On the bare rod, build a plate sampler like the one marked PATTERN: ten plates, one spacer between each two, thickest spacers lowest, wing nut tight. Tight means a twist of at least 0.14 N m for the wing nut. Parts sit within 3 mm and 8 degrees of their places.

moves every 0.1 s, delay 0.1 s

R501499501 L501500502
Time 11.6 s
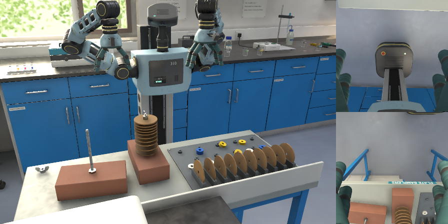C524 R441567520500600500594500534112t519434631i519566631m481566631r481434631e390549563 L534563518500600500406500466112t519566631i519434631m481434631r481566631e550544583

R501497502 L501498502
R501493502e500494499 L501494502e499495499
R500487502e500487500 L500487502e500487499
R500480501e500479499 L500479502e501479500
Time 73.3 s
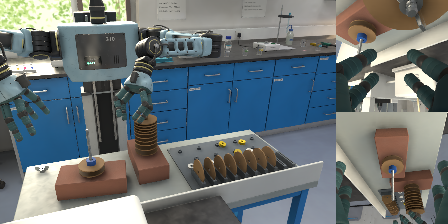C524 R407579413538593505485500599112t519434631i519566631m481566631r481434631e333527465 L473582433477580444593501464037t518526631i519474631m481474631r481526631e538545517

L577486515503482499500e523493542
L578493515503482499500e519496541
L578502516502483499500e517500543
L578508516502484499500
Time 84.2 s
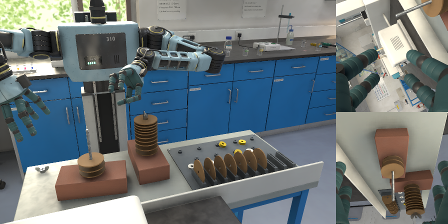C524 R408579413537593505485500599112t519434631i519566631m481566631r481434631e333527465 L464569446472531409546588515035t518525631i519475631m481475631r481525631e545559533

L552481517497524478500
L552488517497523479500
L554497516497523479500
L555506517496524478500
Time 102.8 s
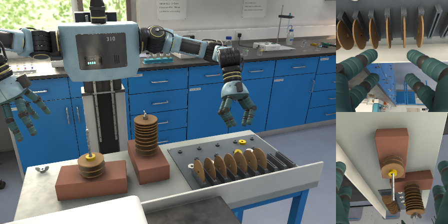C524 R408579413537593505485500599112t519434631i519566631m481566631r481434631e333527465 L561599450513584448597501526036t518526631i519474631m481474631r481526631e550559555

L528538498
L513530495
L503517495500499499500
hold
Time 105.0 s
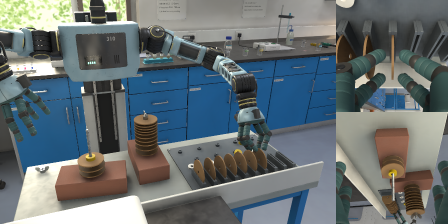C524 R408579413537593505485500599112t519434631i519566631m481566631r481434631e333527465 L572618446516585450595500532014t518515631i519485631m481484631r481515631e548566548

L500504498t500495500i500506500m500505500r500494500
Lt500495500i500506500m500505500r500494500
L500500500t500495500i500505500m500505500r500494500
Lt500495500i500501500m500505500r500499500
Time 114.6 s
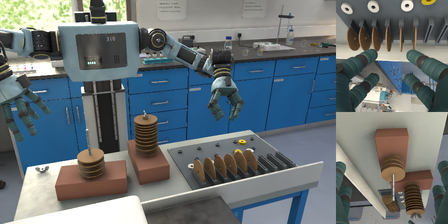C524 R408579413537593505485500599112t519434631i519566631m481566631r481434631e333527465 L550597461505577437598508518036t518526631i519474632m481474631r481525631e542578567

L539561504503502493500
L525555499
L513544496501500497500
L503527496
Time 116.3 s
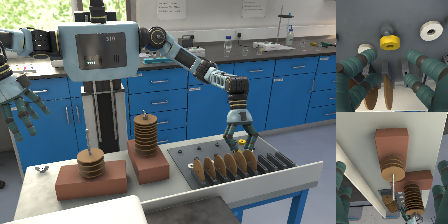C524 R408580413537593505485500599112t519434631i519566631m481566631r481434631e333527465 L563625459506591458599500515036t518526631i519474632m481474631r481525631e540582556

L498511501
L499506501500500500500
hold
hold
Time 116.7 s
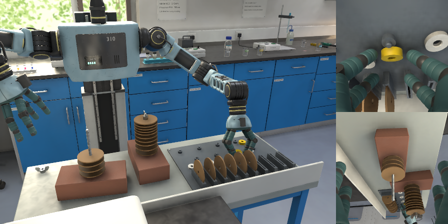C524 R408579413537593505485500599112t519434631i519566631m481566631r481434631e333527465 L562630459506591460599500515035t518526631i519474631m481474631r481525631e539584555

Lt500494500i500507500m500506500r500494500
Lt500497500i500503499m500502499r500498499
L500500501t500496499i500508498m500507498r500493498
Lt500493498i500514496m500512497r500488497
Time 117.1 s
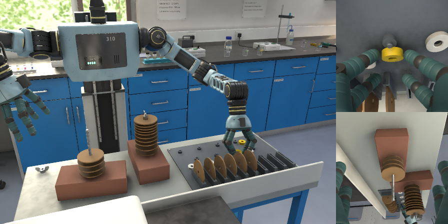C524 R407579413537593505485500599112t519434631i519566631m481566631r481434631e333527465 L562630459506591460599500515029t518522631i519477631m481478631r481522631e539584555

Li500512497
Lt500497499i500505499m500504499r500496499
Lt500498500i500503500m500499501r500502501
L499498501m500497501
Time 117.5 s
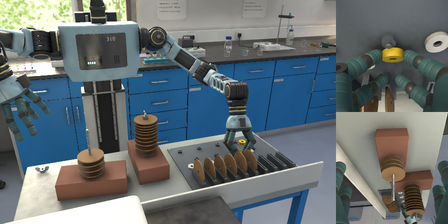C524 R408579413537593505485500599112t519434631i519566631m481566631r481434631e333527465 L562630459506591460599500515023t518521630i519481630m481487629r481513628e539584555

L499495501
L499484502t500496499i500505499m500501500r500499500
L498470503
L492452503499501500500
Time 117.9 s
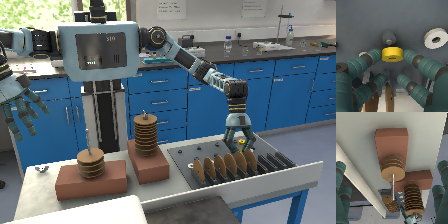C524 R408579413537593505485500599112t519434631i519566631m481566631r481434631e333527465 L562627459506591460599500515024t518520631i519481631m481485629r481515629e540583555

L483441501499503500500t500496499i500506498r500498500
L467441495497506500500t500495499i500507497m500502499r500497499
L452448488496509501500t500494499i500509497m500503499r500496499e500498484
L443454483495510501500i500510497m500504499r500496499e496503477
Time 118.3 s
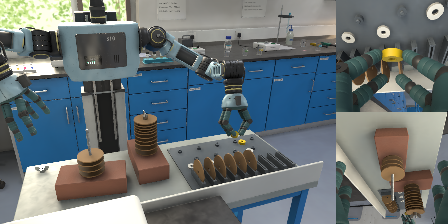C524 R408579413537593505485500599112t519434631i519566631m481566631r481434631e333527465 L555608458505590457599500511022t518520630i519482630m481487629r481513629e543578555

L439457480495511501500t500493498i500511497m500505499r500496499
L437458479495511501500t500492497i500512496m500505498r500496498
L436459479494512501500
L435461479494512501500t500491498i500514496m500503499r500496499
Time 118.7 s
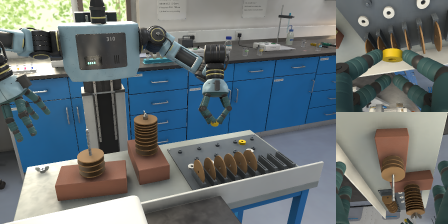C524 R408579413537593505485500599112t519434631i519566631m481566631r481434631e333527465 L531591449498587451600500496021t518519630i519482631m481492627r481508627e541579543

L435463480494512501500
L434466479494512501500
L432469479494512501500
L431474478493513501500
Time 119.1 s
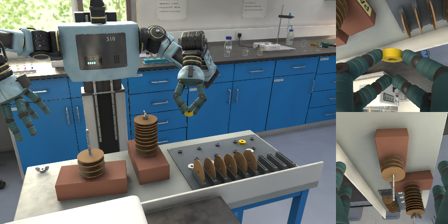C524 R408579413537593505485500599112t519434631i519566631m481566631r481434631e333527465 L511580442491584447599500484021t518519631i519482631m481493627r481507628e537579532

L430478478493513501500e471498459
L429482477493513501500e469498461
L428486477493513501500e466497463
L428490477493513501500e466497467
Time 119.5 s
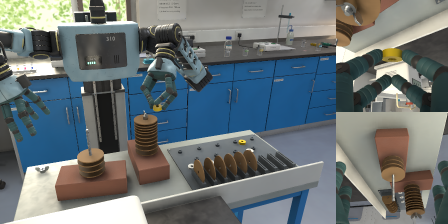C524 R407580413537593505485500599112t519434631i519566631m481566631r481434631e333527465 L483573432482580443595498467021t518519631i519482631m481493627r481507628e525577514

L428493477493513501500
L428496477493513501500
L429499477493513501500
L434507480493511502500
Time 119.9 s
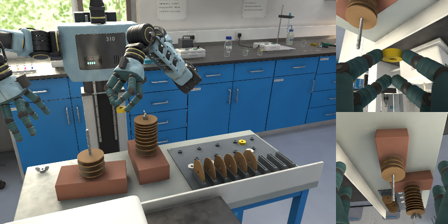C524 R407580413537593505485500599112t519434631i519566631m481566631r481434631e333527465 L461571424473576441589496455021t518519631i519482631m481493627r481507628e516575505

L443515482494509502500
L459522488496506501500
L476525493
L490519498
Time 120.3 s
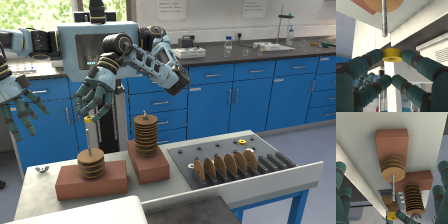C524 R407580413537593505485500599112t519434631i519566631m481566631r481434631e333527465 L441577417467573440584494446021t518519631i519482631m481493627r481507628e504576499

hold
Lt500494498i500511496m500498501r500502501
Lt500496499i500507498m500495502r500506502
hold
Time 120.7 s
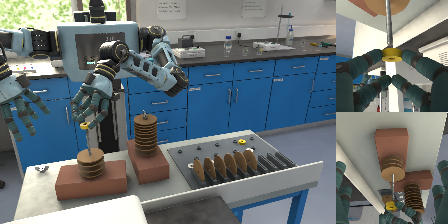C524 R407579413537593505485500599112t519434631i519566631m481566631r481434631e333527465 L440580417466572439584494446021t518519631i519482631m481492628r481507628e503577500

L501500501499500501500
L502500503499500504500
L504499505499500507500
L504499505
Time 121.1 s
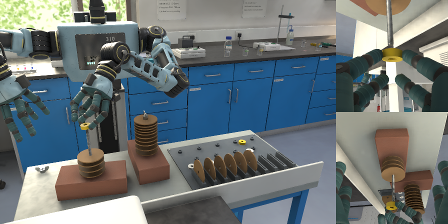C524 R407580413538593505485500599112t519434631i519566631m481566631r481434631e333527465 L440580417464571439584495446022t518519631i519481631m481488629r481512629e504578501

hold
hold
hold
hold
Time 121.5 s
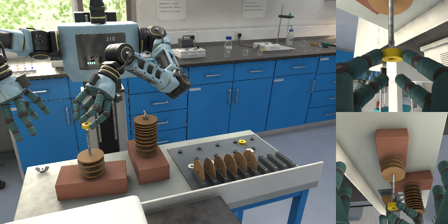C524 R407579413537593505485500599112t519434631i519566631m481566631r481434631e333527465 L441580418462569439584498446022t518519631i519481631m481488629r481512629e505579502

hold
L500501502
L500502502
L500504502
L500505502
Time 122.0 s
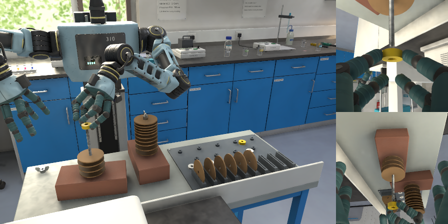C524 R407579413537593505485500599112t519434631i519566631m481566631r481434631e333527465 L440580418462569439584499446022t518519631i519481631m481488629r481512629e505580502

L500506502
L501506502
L501506501
L501508501
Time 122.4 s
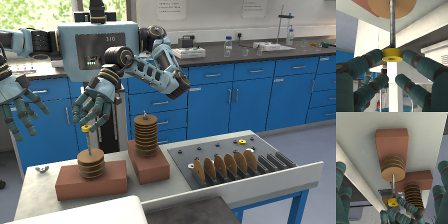C524 R407580413537593505485500599112t519434631i519566631m481566631r481434631e333527465 L440582418462569439584498446022t518519631i519481631m481488629r481512629e505581503

L501515501
L501524502
L501531502
L501534502
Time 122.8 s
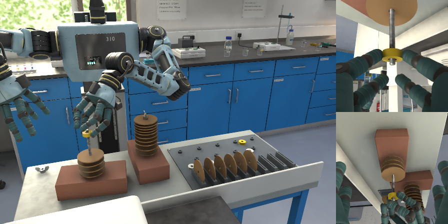C524 R407580413537593505485500599112t519434631i519566631m481566631r481434631e333527465 L440589418462569439584498446022t518519631i519481631m481488629r481512629e506584506

L500533501
L500530502e497514510
L501520502
L501509502
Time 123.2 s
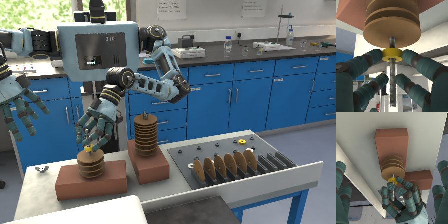C524 R407580413537593505485500599112t519434631i519566631m481566631r481434631e333527465 L440600418462569439584498446022t518519631i519481631m481488629r481512629e505589509

hold
hold
Lt500497499i500506498
Lt500499500i500502499
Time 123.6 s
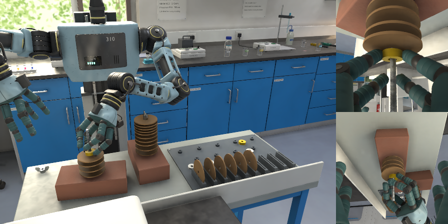C524 R407579413537593505485500599112t519434631i519566631m481566631r481434631e333527465 L440602418462569439584498446022t518519631i519481631m481488629r481512629e505589510

Lt500501500i500499500m500499500r500501500
Lt500503500i500497500m500496500r500504500
Lt500505500i500495500m500494500r500506500
Lt500508500i500492500m500489501r500511501
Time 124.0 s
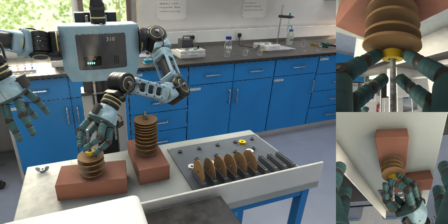C524 R407580413537593505485500599112t519434631i519566631m481566631r481434631e333527465 L440602418462569439584498446026t518522631i519480631m481486629r481514630e505589509

Lt500505500i500492500
Li500493499m500492501r500508501
L501499501
L503497504t500499500i500499500m500497501
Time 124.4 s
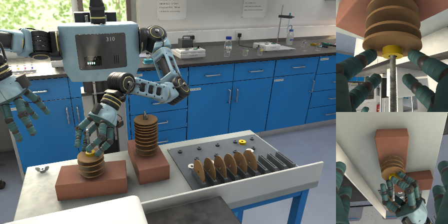C524 R407580413537593505485500599112t519434631i519566631m481566631r481434631e333527465 L440602418462569439584498446039t518527631i519473631m481477630r481523630e505589509

L506493509i500502501
L510487516
L514479522
L523467527501498500500
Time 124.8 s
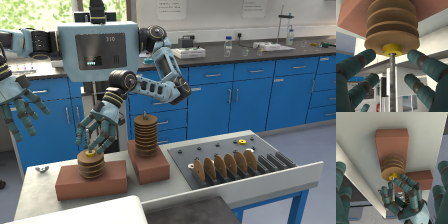C524 R407580413538593505485500599112t519434631i519566631m481566631r481434631e333527465 L442600420462569439584498446038t518527631i519472631m481474631r481525631e507589511

L533455530501496500500i500501500
L546451526503491500500
L557453519504487500500
L565460514506483500500
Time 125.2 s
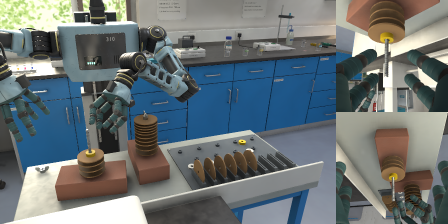C524 R407579413538593505485500599112t519434631i519566631m481566631r481434631e333527465 L452586430465570437587499450037t518527631i519473632m481474631r481526631e516587514

L570467512506481499500
L573475512506480499500e525486512
L576484512506480499500e524490517
L577495513506480499500
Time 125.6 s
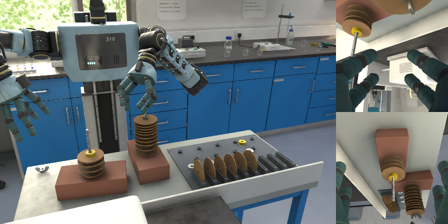C524 R407580413538593505485500599112t519434631i519566631m481566631r481434631e333527465 L476574435479574436595501470037t518527631i519474632m481474631r481526631e525581517

L577505513506481499500
L576514513506481499500
L575521512505483499500
L574526512505484499500
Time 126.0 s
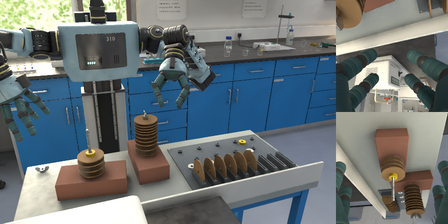C524 R407579413537593505485500599112t519434631i519566631m481566631r481434631e333527465 L506576440495579439600503495037t518527631i519474632m481474631r481526631e536579530

L573530512505485499500
L571532512504485499500
L570534512504486499500e508502529
L569536512504487499500
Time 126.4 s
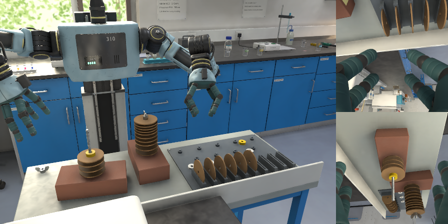C524 R408579413537593505485500599112t519434631i519566631m481566631r481434631e333527465 L532586444506582443599502513037t518527631i519474632m481474631r481526631e540579542

L567538511504487499500
L562541509503488499500
L555543505503490499500
L538542499502493499500
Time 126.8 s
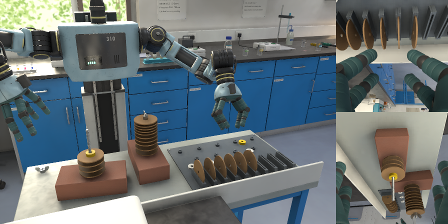C524 R408579413537593505485500599112t519434631i519566631m481566631r481434631e333527465 L552598447513584448597501526037t518527631i519474632m481474631r481526631e541579548

L520537495
L507524495
hold
hold
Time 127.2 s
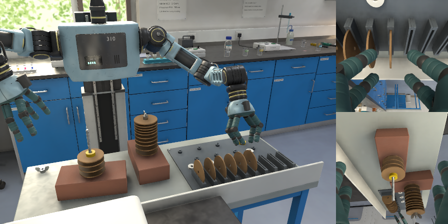C524 R408579413537593505485500599112t519434631i519566631m481566631r481434631e333527465 L563612446516585450595500532037t518527631i519474632m481474631r481526631e540582547

hold
hold
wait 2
L498499500
hold
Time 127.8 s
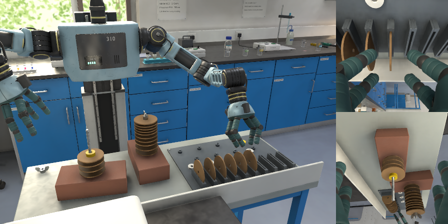C524 R408579413537593505485500599112t519434631i519566631m481566631r481434631e333527465 L563612446517585450595500532037t518527631i519474632m481474631r481526631e540582547

hold
hold
hold
Le503496500
Le507490502
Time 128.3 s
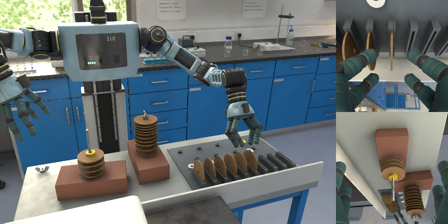C524 R408579413537593505485500599112t519434631i519566631m481566631r481434631e333527465 L562612446517585450595500532037t518527631i519474632m481474631r481526631e540582547

L499500501t500494500i500506500m500505500r500496501e508487503
L499501500e505491501
L500503499t500494500i500506500m500505500r500496500
L501507496t500494500i500506500m500505500r500494500
